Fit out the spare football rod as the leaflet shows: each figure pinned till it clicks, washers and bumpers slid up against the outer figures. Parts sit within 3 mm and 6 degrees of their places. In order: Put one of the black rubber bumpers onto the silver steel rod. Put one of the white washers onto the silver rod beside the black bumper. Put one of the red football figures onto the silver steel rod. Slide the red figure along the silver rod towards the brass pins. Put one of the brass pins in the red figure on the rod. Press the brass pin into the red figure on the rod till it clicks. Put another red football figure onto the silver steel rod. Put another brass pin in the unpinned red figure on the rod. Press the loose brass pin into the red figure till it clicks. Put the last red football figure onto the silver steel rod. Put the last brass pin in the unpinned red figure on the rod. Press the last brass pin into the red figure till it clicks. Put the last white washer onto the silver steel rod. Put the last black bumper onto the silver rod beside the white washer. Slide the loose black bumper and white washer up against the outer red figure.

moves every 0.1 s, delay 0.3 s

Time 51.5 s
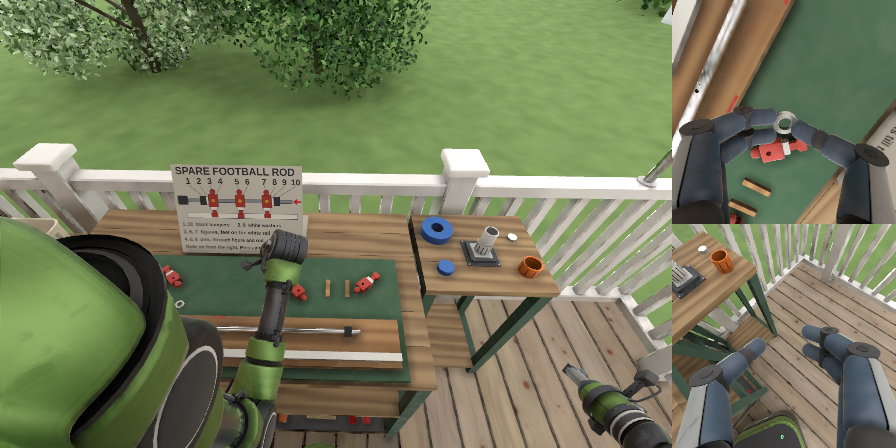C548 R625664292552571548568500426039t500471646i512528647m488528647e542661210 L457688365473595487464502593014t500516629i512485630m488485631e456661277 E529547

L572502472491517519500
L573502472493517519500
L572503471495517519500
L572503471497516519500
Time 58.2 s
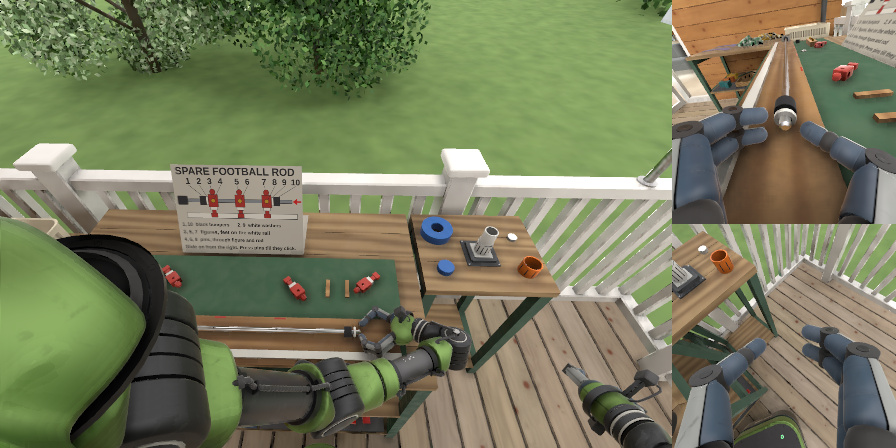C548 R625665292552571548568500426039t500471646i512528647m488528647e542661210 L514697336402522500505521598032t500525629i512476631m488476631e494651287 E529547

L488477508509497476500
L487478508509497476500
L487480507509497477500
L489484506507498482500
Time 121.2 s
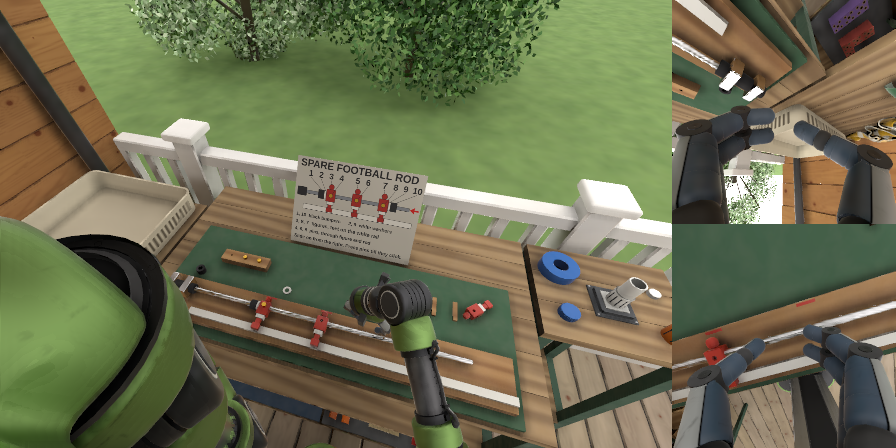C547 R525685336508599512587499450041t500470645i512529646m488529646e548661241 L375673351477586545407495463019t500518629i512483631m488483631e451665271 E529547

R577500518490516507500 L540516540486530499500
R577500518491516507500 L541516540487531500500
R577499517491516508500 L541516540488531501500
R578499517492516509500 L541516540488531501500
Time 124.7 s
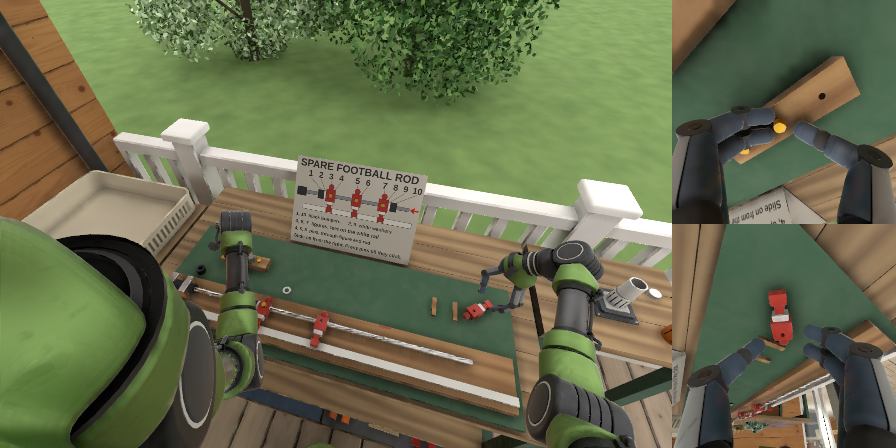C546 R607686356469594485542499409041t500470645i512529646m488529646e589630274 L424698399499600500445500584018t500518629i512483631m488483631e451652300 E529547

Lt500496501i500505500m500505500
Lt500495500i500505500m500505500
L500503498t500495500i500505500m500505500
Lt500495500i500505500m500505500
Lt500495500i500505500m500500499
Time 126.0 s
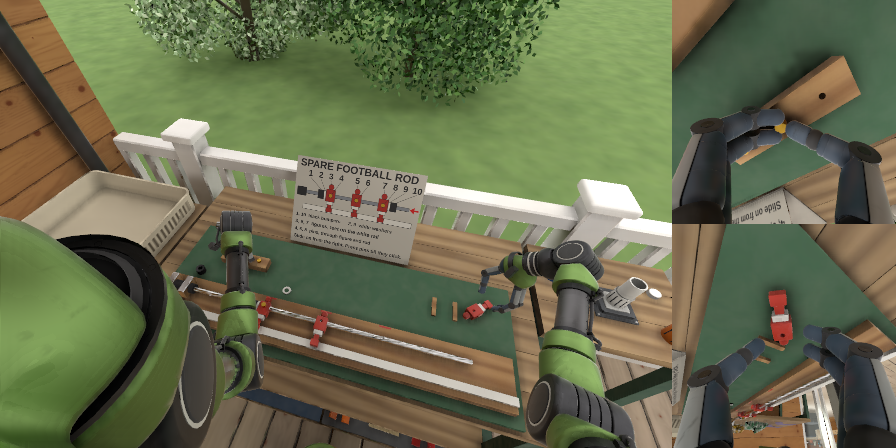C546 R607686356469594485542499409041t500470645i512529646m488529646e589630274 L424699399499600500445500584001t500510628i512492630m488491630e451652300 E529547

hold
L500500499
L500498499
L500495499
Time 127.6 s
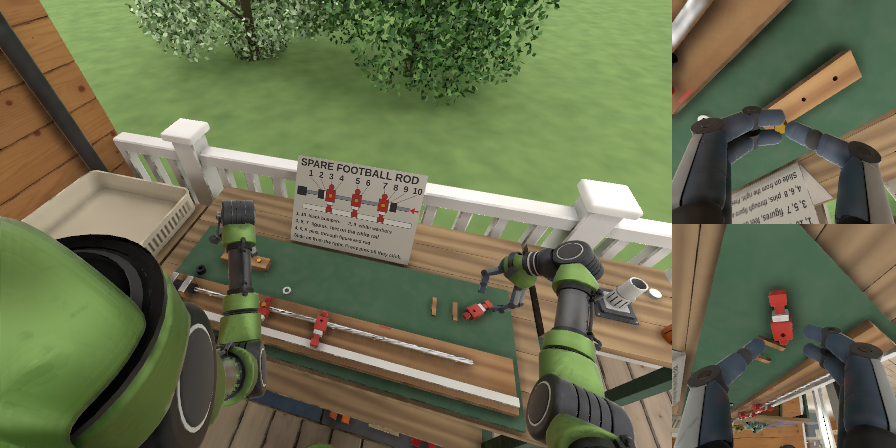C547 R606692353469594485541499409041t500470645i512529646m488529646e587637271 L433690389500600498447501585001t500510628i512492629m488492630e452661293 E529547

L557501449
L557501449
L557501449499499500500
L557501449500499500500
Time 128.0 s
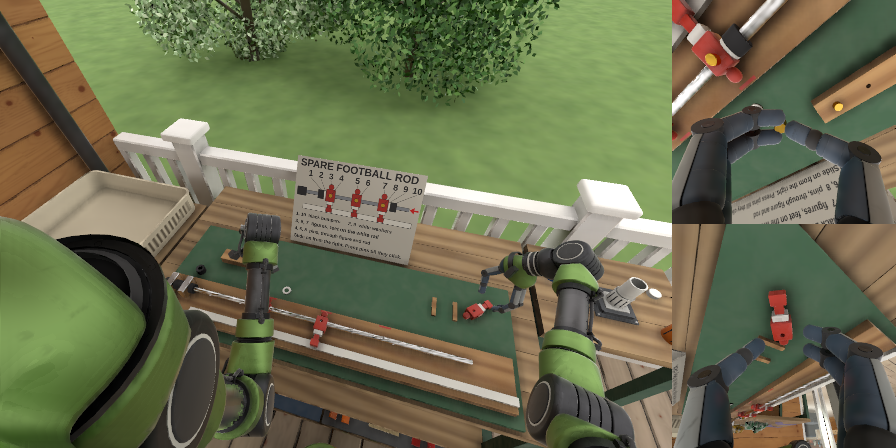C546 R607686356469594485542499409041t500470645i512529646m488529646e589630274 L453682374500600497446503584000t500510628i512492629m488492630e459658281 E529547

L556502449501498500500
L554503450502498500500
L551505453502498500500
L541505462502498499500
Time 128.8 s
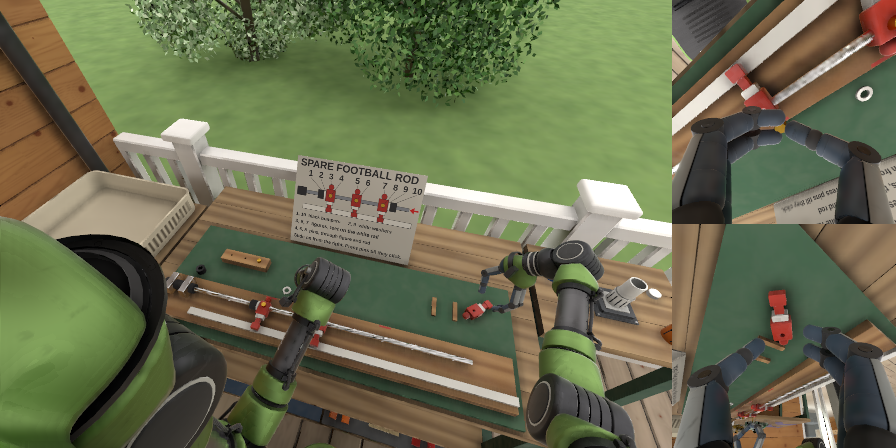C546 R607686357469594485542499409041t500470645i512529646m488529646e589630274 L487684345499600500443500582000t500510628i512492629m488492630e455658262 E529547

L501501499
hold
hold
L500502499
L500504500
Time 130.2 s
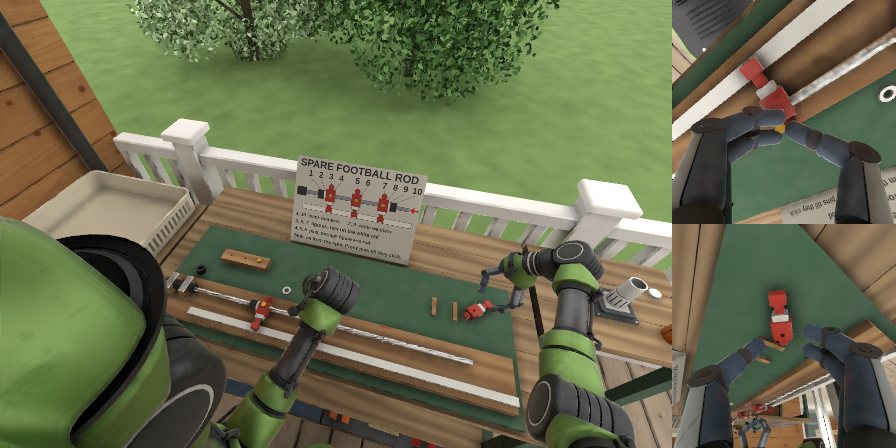C546 R607686357469594485542499409041t500470645i512529646m488529646e589630274 L490687343500600500443500582000t500510628i512493629m488492630e454658261 E529547

L500507499
L500508499
L499509499
L499508499
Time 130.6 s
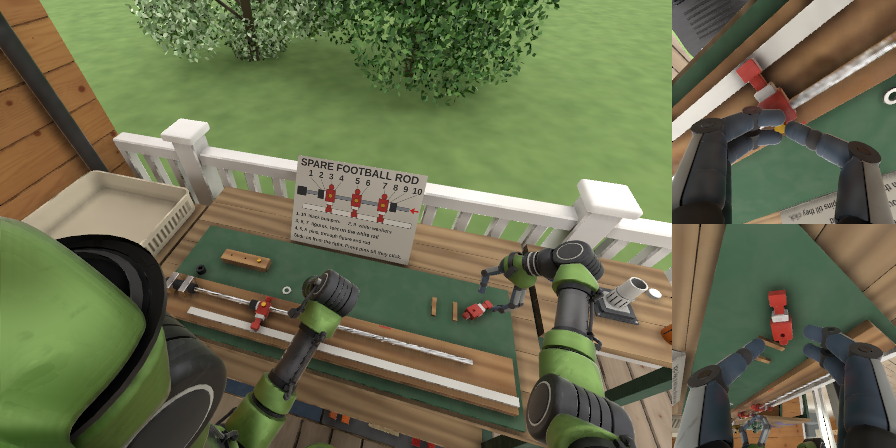C546 R607686357469594485542500409041t500470645i512529646m488529646e589630274 L490690343500600500443500582000t500509628i512493629m488492630e453658260 E529547

hold
hold
hold
L499501499
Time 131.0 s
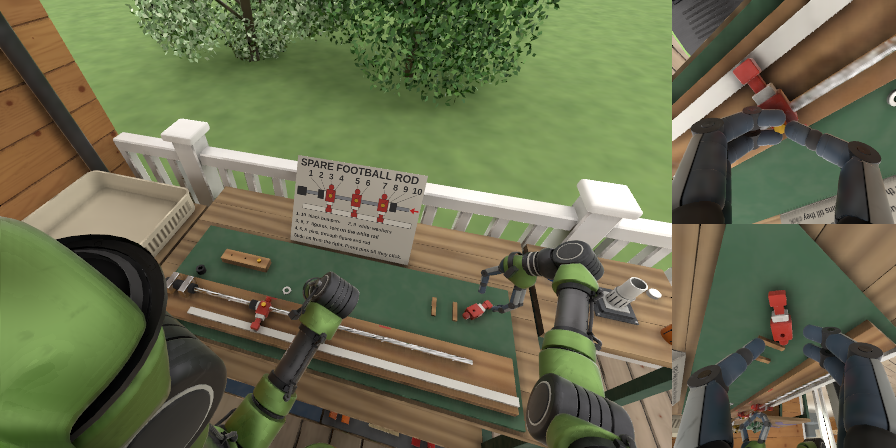C546 R607686357469594485542500409041t500470645i512529646m488529646e589630274 L490691343500600500443500582000t500509627i512493629m488492630e453658260 E529547

hold
hold
hold
hold
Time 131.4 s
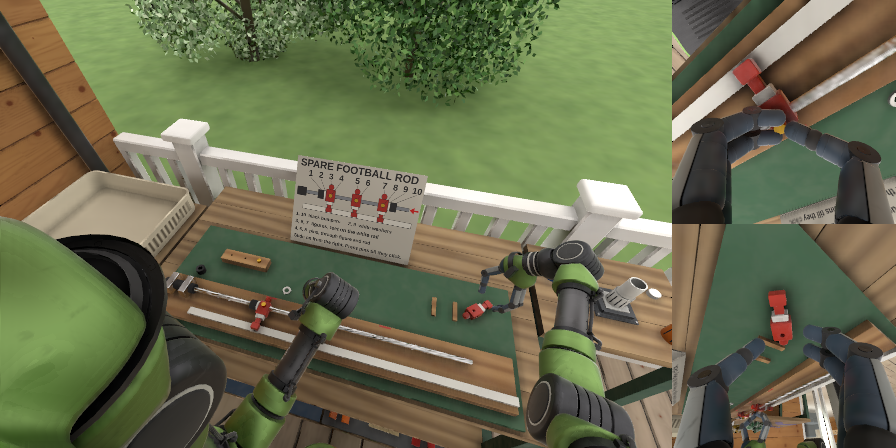C546 R607686357469594485542500409041t500470645i512529646m488529646e589630274 L490692343500600500443500582000t500509627i512493629m488492630e453658260 E529547

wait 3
Lt500497499
Lt500498500i500501500m500502499
Lt500502501i500497501m500498500
Lt500506502i500493502m500494501
Lt500507502i500492502m500493501
Lt500506501i500493501m500493500
L500500499m500496500
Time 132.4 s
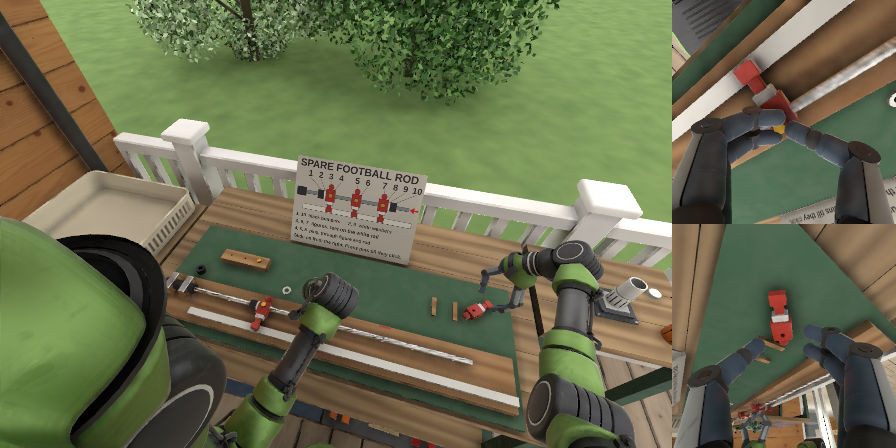C546 R607686357469594485542500409041t500470645i512529646m488529646e589630274 L490691343500600500443500582002t500510628i512491629m488491630e453658260 E529547

Lt500501500i500499500m500499500
hold
L500498500
L500494500
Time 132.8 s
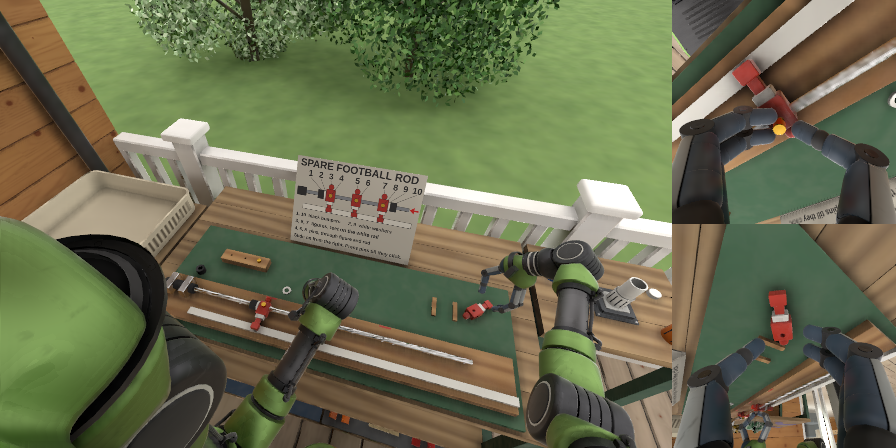C546 R607686356469594485542500409041t500470645i512529646m488529646e589630274 L490692343500600500443500582016t500517629i512484631m488484631e453658260 E529547

L499490500
L499487500
L501489497
L503493494
L506498490
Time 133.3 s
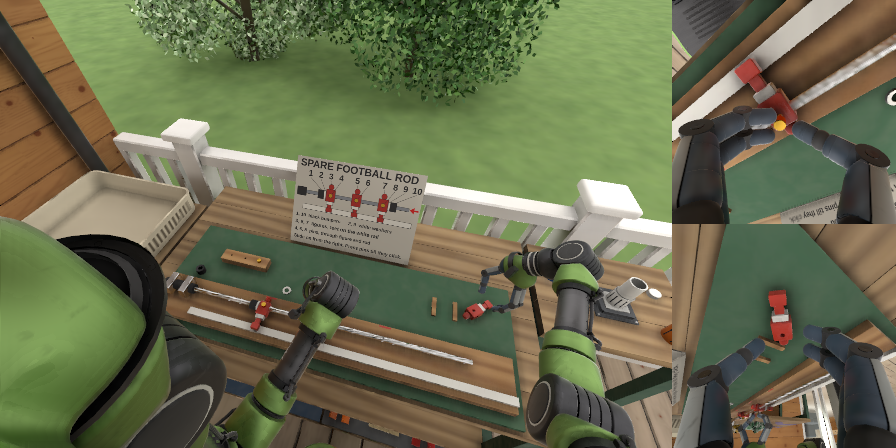C546 R607686357469594485542499409041t500470645i512529646m488529646e589630274 L490689343500600500443500582016t500517629i512484631m488484631e453658261 E529547

L507502488
L506505489
L504508493
L502510496
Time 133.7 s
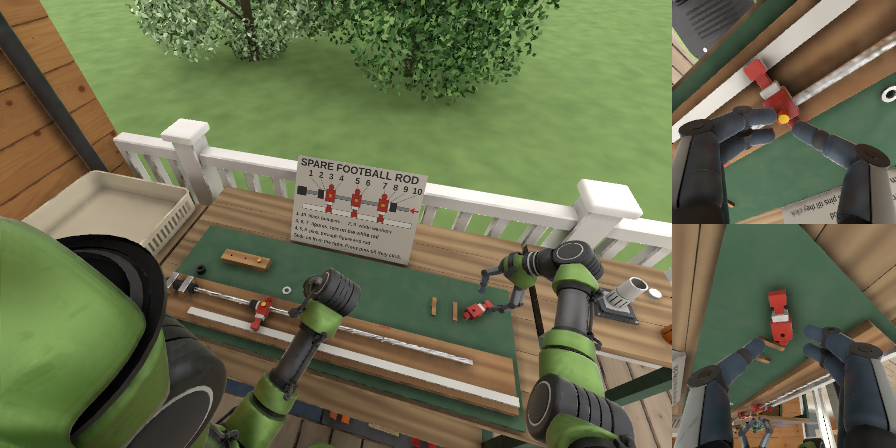C546 R607686357469594485542499409041t500470645i512529646m488529646e589630274 L491687341500600500443500582016t500517629i512484631m488484631e453658260 E529547

L500511499
L499511500
L499511500500500500500
L499510499
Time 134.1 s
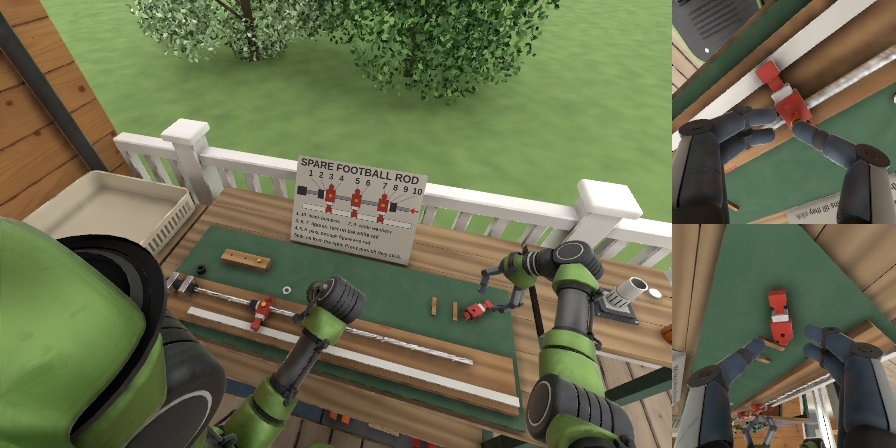C546 R607686357469594485542500409041t500470645i512529646m488529646e589630274 L492689339500600500443500582015t500516629i512484631m488484631e452658260 E529547

Lt500503503
Lt500504504
hold
hold
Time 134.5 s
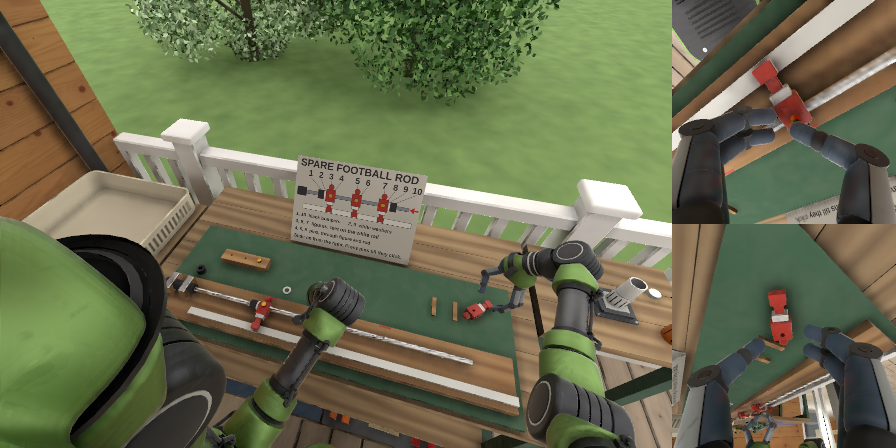C546 R607686357469594485542500409041t500470645i512529646m488529646e589630274 L492691340500600500443500582014t500514627i512484631m488484631e452658259 E529547

Lt500505504
R499501499 L499504499
R499504499 L499499499t500505505
R498508499 L498493500t500506505
R498515500 L495483504
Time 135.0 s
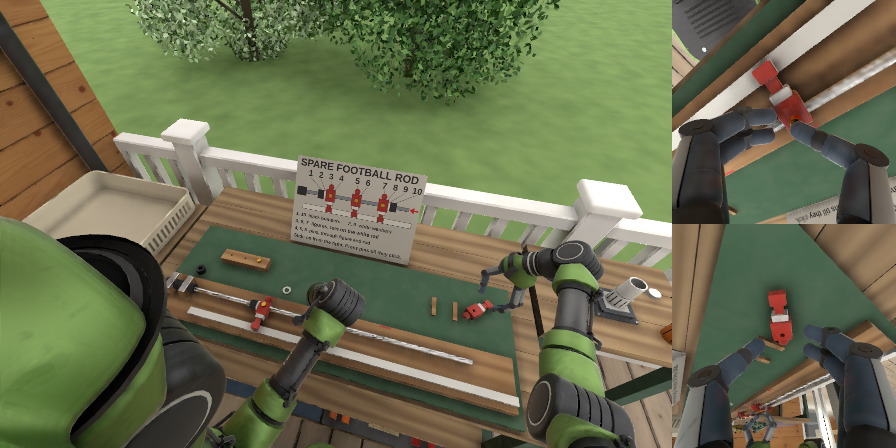C546 R607686357469594485542500409041t500470645i512529646m488529646e589630274 L492691340500600501443499582014t500515628i512484631m488484631e452658259 E529547

R498520500501499500500 L489476510500499500500t500505502i500499500m500499500
R498523499 L479477521500497500500t500500498
R498523499 L468483532499496500500t500498497
R499521499 L457491543499495500500t500497497
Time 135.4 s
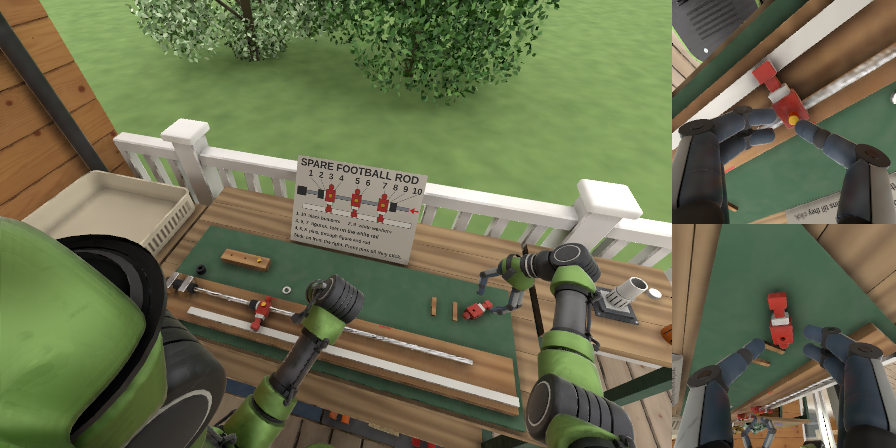C546 R607690357469594485543500409041t500470645i512529646m488529646e589630274 L491686341500600500443500582020t500521633i512484631m488484631e453658260 E529547

R499517499 L450495550500495500500
R500512499 L446498553500494501500
R500508499t500505500i500496500m500496500 L445499554500494501500
L444500554501494501500
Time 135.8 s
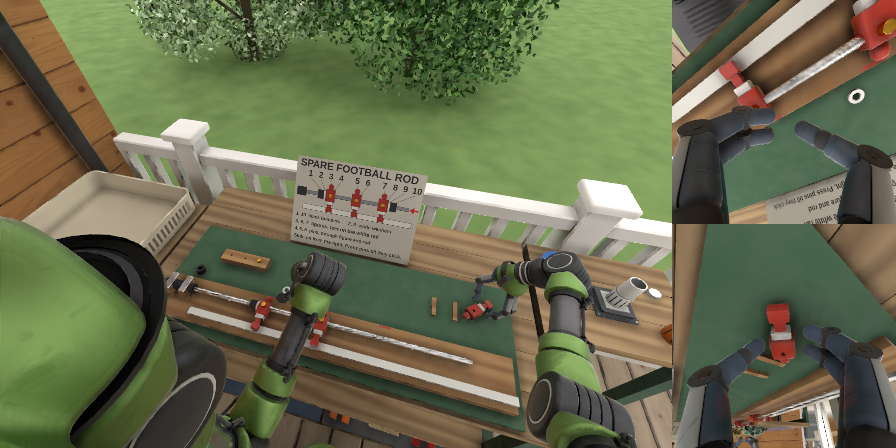C546 R606697357469594486543500410041t500470645i512529646m488529646e589629275 L479682354500600499438501579019t500519630i512483631m488483631e458659267 E529547

Ri500496500m500496500 L445500555501494500500
Rt500504500i500496500m500496500 L445501555501493500500
R499501499t500504500i500496500m500496500 L446503554501493501500
Rt500504500i500496500m500496500 L448509551502493501500
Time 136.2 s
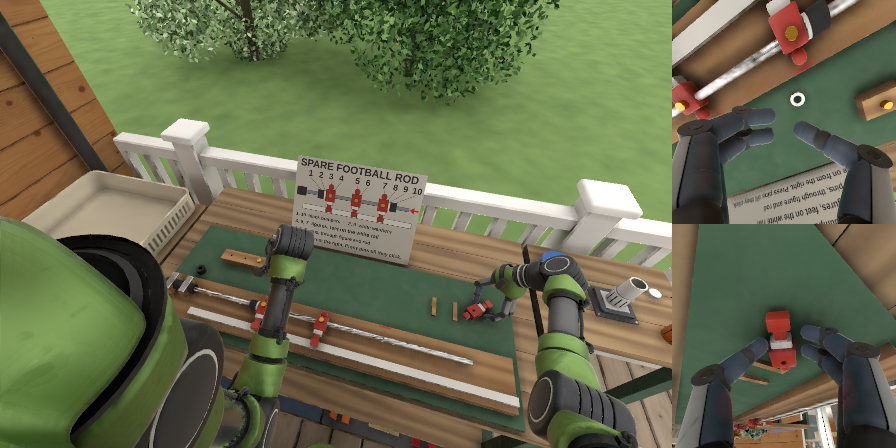C546 R607699356469594486543500410034t500475645i512526646m488525646e589629275 L460681372500600498433502574018t500518630i512483631m488483631e460658280 E529547

Rt500505500i500496500m500496500 L453514546502493501500
Rt500499500i500496500m500501500 L463516535502494501500
Ri500496500 L474515525501495501500
Ri500496500 L486510513
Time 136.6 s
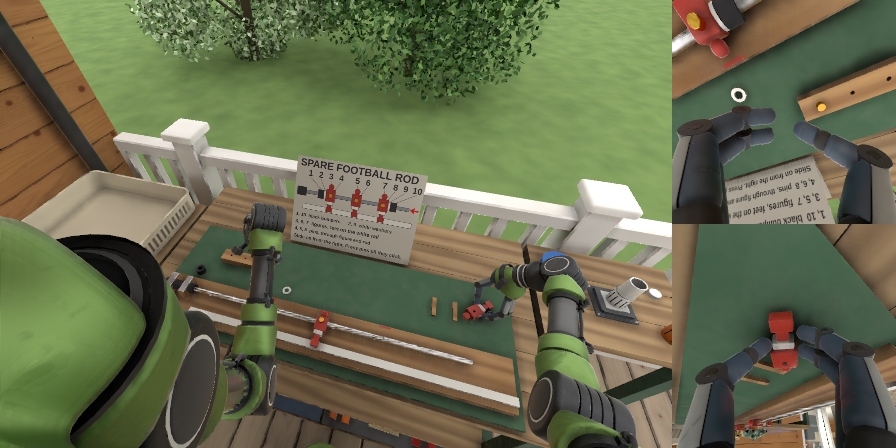C546 R607699356469594486543500410026t500478645i512521646m488522646e589629275 L443684389500600499427501569018t500518630i512483631m488483631e457654295 E529547

Ri500496500 L494505506501499500500
Ri500496500
Ri500496500
Ri500496500
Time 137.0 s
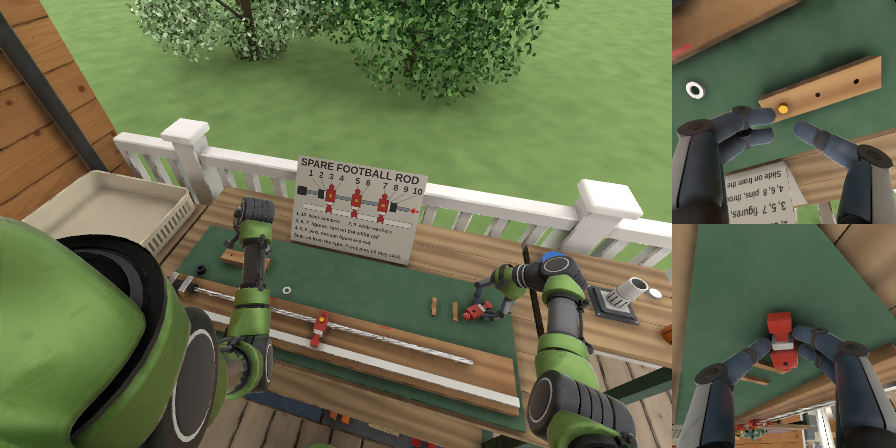C547 R605705353469594486542500409026t500477645i512517646m488523646e587636272 L435694394500600499425501566018t500518630i512483631m488483631e453659299 E529547

Ri500496500
Ri500496500
Ri500495500
Ri500495500
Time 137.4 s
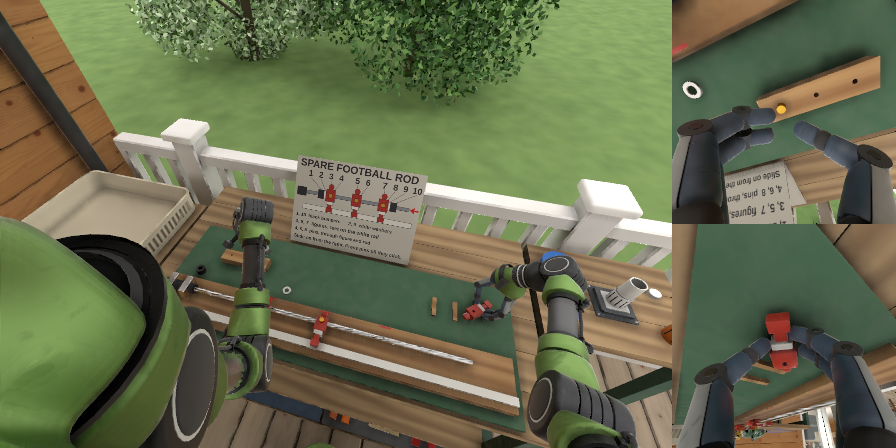C546 R606699356469594486543500410024t500477645i512513646m488523646e589629275 L436687395500600500425500566018t500518630i512483631m488483631e456653300 E529547

Ri500495500
R500499499t500504499i500498499m500498500
R500497499t500509498i500496498m500495499
R500491499t500513496i500493496m500492498
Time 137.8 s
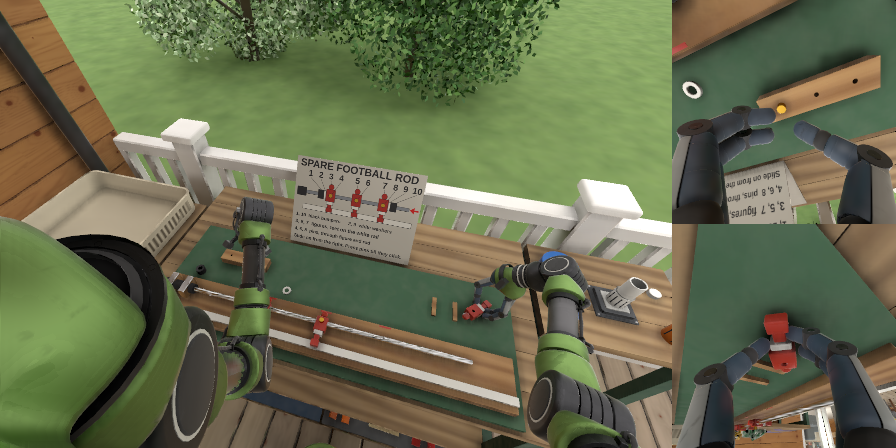C546 R606699356469594486543500410023t500476646i512509647m488523646e589629275 L436687395500600500425500566018t500518630i512483631m488483631e456653300 E529547

R500484499i500491496m500493498
R500475499501500499500t500508498
R499467498502498497500t500507498i500490496
R498463497506494492500
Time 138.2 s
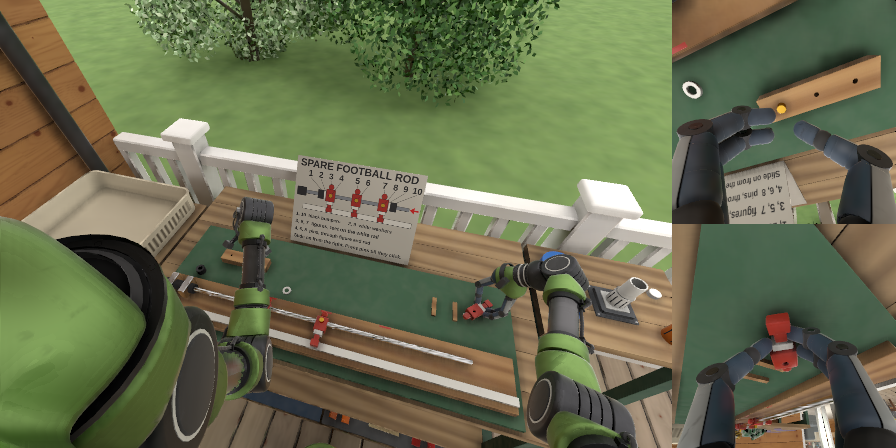C547 R607696356469594486543500410019t500480645i512511647m488521646e589630274 L436687395500600500425500566018t500518630i512483631m488483631e456653300 E529547

R497464496512489485500
R497468495517483477500t500509497i500489495
R496472494521478470500t500510497i500488495m500492498
R495473492521474466500t500512496
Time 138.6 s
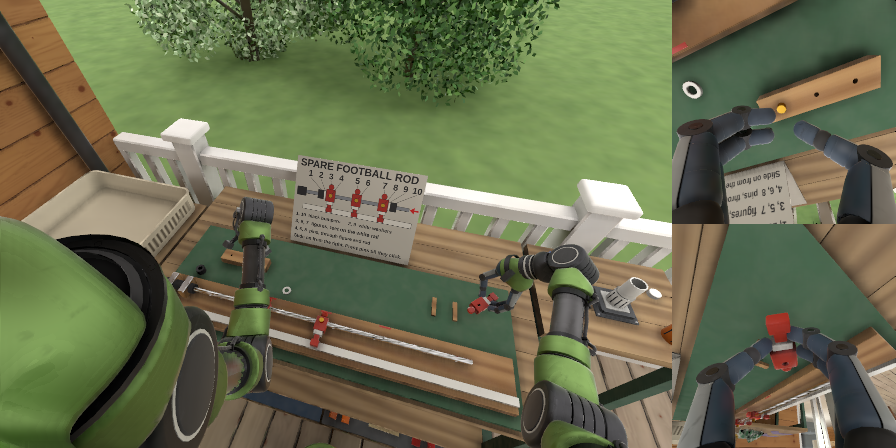C547 R606685356478597491548502412019t500479645i512510647m488520646e586635270 L436687395500600500425500566018t500518630i512483631m488483631e456653300 E529547

R495473492520471463500
R495472492517470462500i500487494
R496471492514469461500t500511496
R496470491511469460500t500510497i500488495
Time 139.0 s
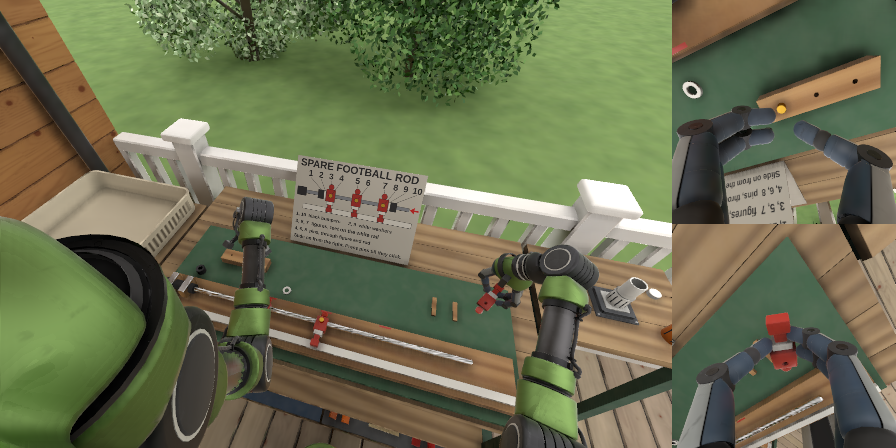C546 R606676355514598514571500430019t500479645i512510647m488520646e576645259 L436687395500600500425500566018t500518630i512483631m488483631e456653300 E529547

R496469491508468459500t500509497i500489495m500494498
R497469491505468459500t500507498i500490496m500495498
R498468491503468459500
R498469490500468459500
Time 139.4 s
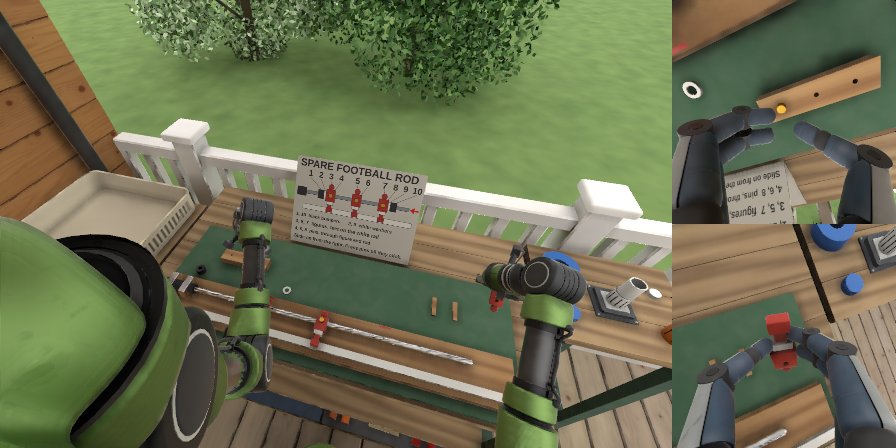C547 R604672350546580538585472456019t500479645i512510647m488520646e565658247 L435694394500600500425500567018t500518630i512483631m488483631e453659299 E529547

R498470489498468458500
R498476486494469459500
R498484483490469459500
R498496481485469461500
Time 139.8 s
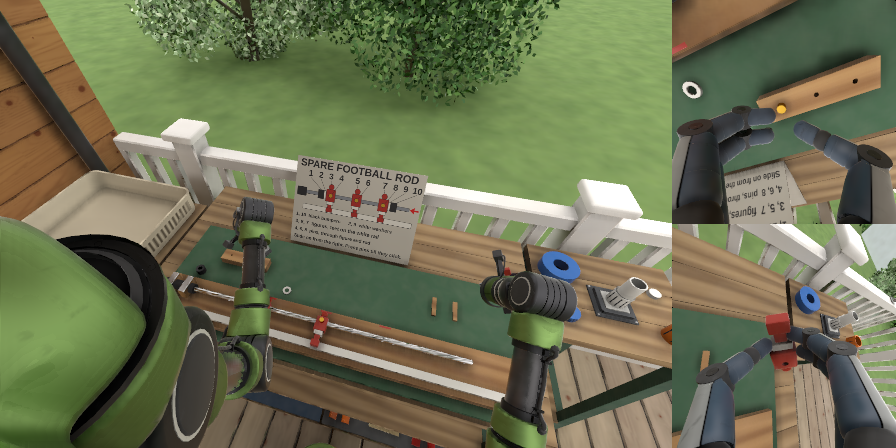C547 R604661348560553560573433486019t500479645i512510647m488520646e561661239 L435694394500600500425500567018t500518630i512483631m488483631e454659299 E529547

R498508481481469463500
R499519484476469466500t500509497i500489495m500494498
R500528488472469468500t500510497i500488495m500493498
R500534490469470471500t500511496i500487494m500492498
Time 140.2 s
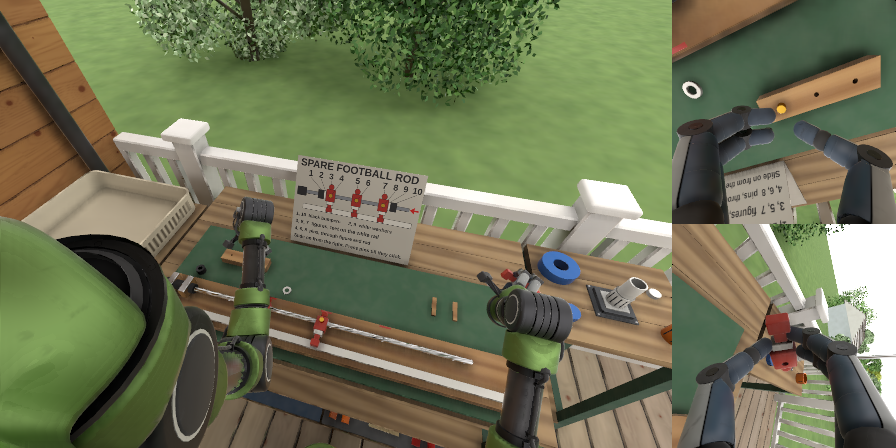C547 R604657342555536575536408518019t500479645i512510647m488520646e558663231 L435694394500600500425500567018t500518630i512483631m488483631e454659299 E529547

R500536492467469473500
R500537493466469476500
R500537494464469478500
R500537494463469480500
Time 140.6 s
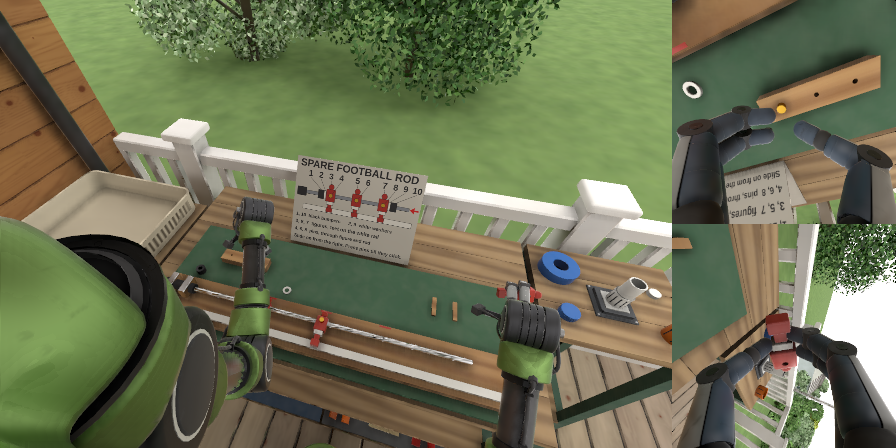C547 R603667339541545579491416553019t500479645i512510647m488520646e557664229 L435694394500600500425500567018t500518630i512483631m488483631e454659299 E529547

R500536494461470482500
R500535495460470485500
R499534496458471488500
R499534496460475491500
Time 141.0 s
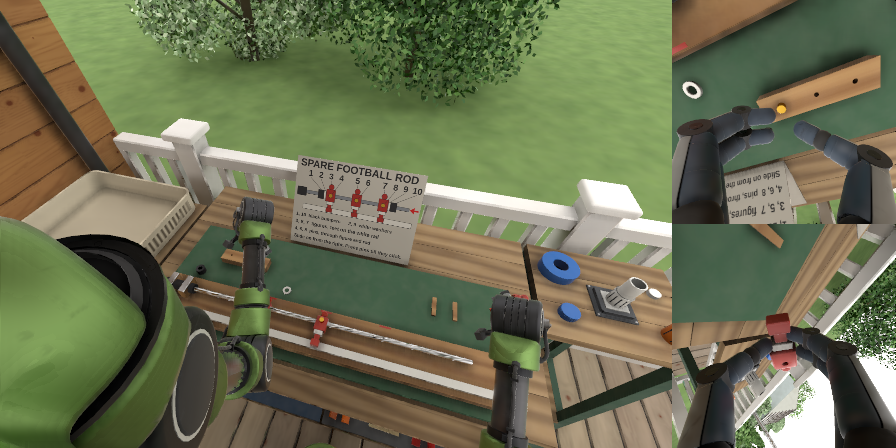C547 R603680337528568568451450571019t500479645i512510647m488520646e558663234 L435694394500600500425500567018t500518630i512483631m488483631e454659299 E529547

R499533497465479493500
R500533497474485495500
R500533498484490497500t500509498i500488495m500493498
R500530498t500507499i500490496m500495499
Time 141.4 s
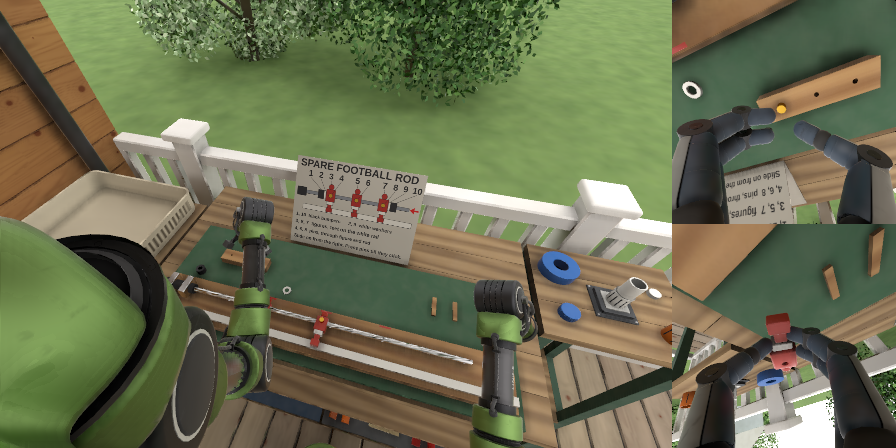C547 R603692336521590538426489566019t500479645i512510647m488520646e559660244 L435694394500600500425500567018t500518630i512483631m488483631e453659299 E529547

R500525499
R499518499499500500500t500508498
R499512499
R500507499500500500500
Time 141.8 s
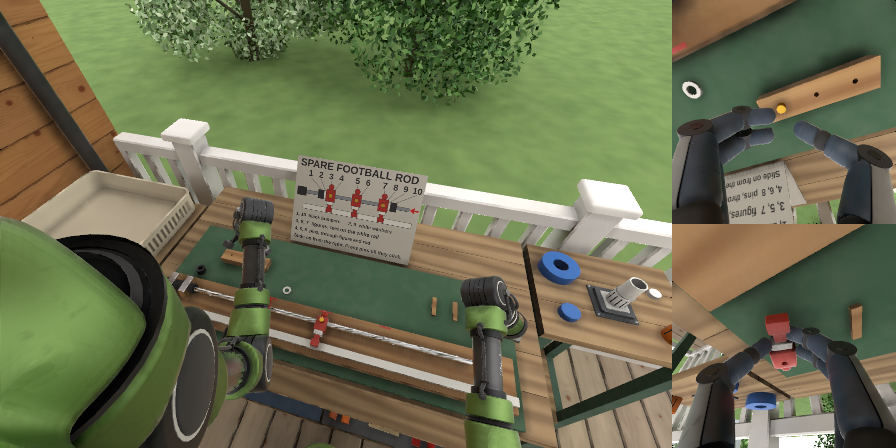C547 R603702335521594527420500560019t500478645i512510647m488520646e560659247 L435694394500600500425500567018t500518630i512483631m488483631e454659299 E529547

hold
hold
R500501499
hold
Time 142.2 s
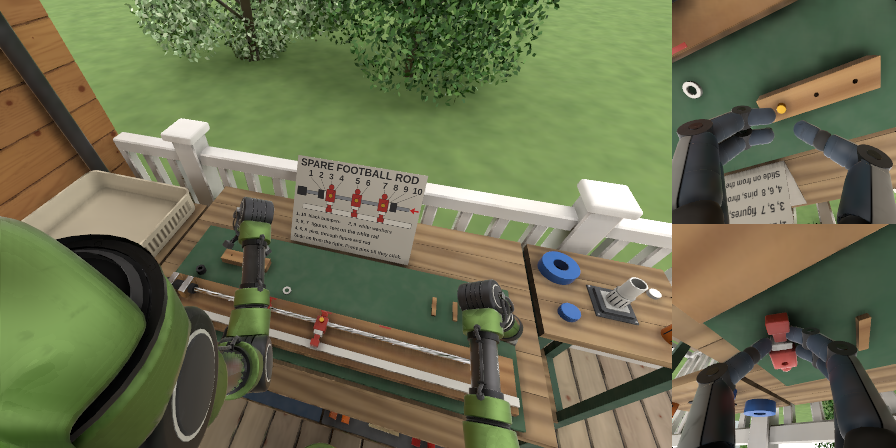C547 R603705335521594526420501560019t500478645i512510647m488520646e559659247 L435694394500600500425500567018t500518630i512483631m488483631e454659299 E529547

hold
Rt500506498i500493497m500497499
Rt500502500i500498500m500499500
Rt500499500i500501500m500501500
Rt500498500i500502500m500502500
Rt500497500i500504500m500504500
Rt500496500i500506500m500505500
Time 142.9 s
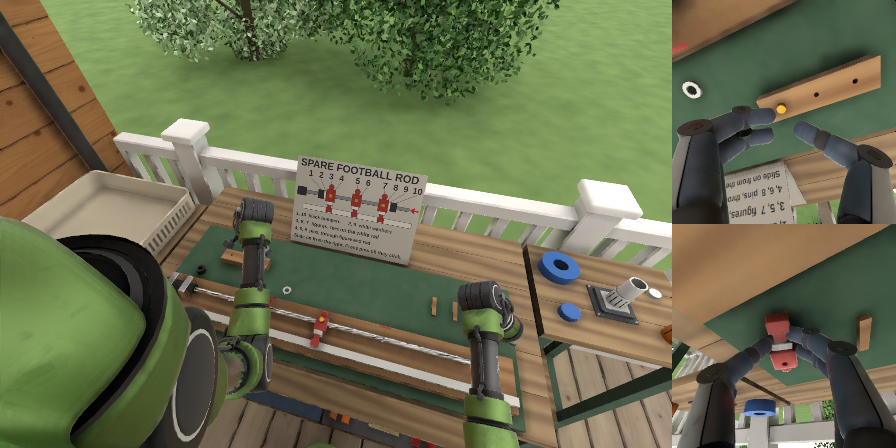C547 R603705335521594527420501560020t500478646i512510647m488520646e559659247 L435694394500600500425500567018t500518630i512483631m488483631e454659299 E529547

Rt500488499i500522499m500513500
Rt500490499m500510500
Rt500494500i500515500m500506500
Ri500506500m500502500
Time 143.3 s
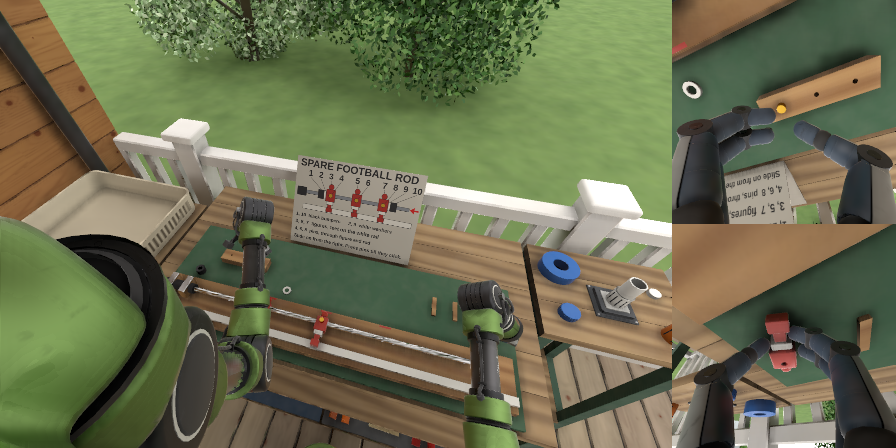C547 R603705335521594527420501560029t500474646i512515647m488525646e559659247 L435694394500600500425500567018t500518630i512483631m488483631e453659299 E529547

R500499499
R500494499
R500487499
R500477499502501500500
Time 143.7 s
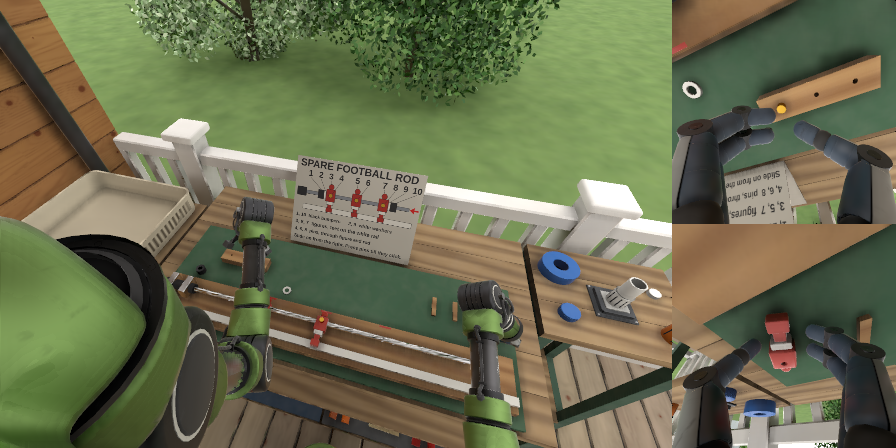C547 R603705335521594527420501560050t500466645i512533647m488533646e559659247 L435694394500600500425500567018t500518630i512483631m488483631e454659299 E529547

R500471499504504501500t500504500i500496500m500496500
R500470498511509504500i500497500m500497500
R500473497518515507500i500497500m500497500
R501479496525521509500t500505499i500496499m500497500
